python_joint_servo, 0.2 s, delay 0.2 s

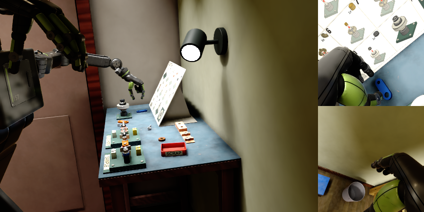R joints 130 75 -88 82 -90 95 -172, 441 -486 417, -1 0 -100, 100 0 -1, 96, tips 15 -12 123, 21 106 124, 4 106 125, -13 107 122, -28 104 102. L joints 69 96 -84 81 103 -40 -14, 406 624 96, 0 0 -100, -99 -10 0, 19, tips 15 -23 125, 15 -71 126, 6 -44 74, -10 -40 66, -22 -39 59. Torso joints 446. Base. Camera 663 -946 459, -8 96 -26, 99 7 -8
right.servo_j([2.262, 1.308, -1.537, 1.440, -1.569, 1.658, -3.010])
right.gripper.move(0.096)
right.move_thumb(0.015, -0.012, 0.123)
right.move_index(0.021, 0.106, 0.124)
right.move_middle(0.004, 0.106, 0.125)
right.move_ring(-0.013, 0.107, 0.122)
right.move_little(-0.028, 0.104, 0.102)
left.servo_j([1.205, 1.668, -1.458, 1.417, 1.797, -0.696, -0.243])
left.gripper.move(0.019)
left.move_thumb(0.015, -0.023, 0.125)
left.move_index(0.015, -0.071, 0.126)
left.move_middle(0.006, -0.044, 0.074)
left.move_ring(-0.010, -0.040, 0.066)
left.move_little(-0.022, -0.039, 0.059)
torso.move(0.446)
base.move(0.000, 0.000, 0.000)

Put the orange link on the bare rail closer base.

left.servo_j([1.225, 1.683, -1.426, 1.432, 1.827, -0.757, -0.312])
left.move_little(-0.021, -0.039, 0.059)
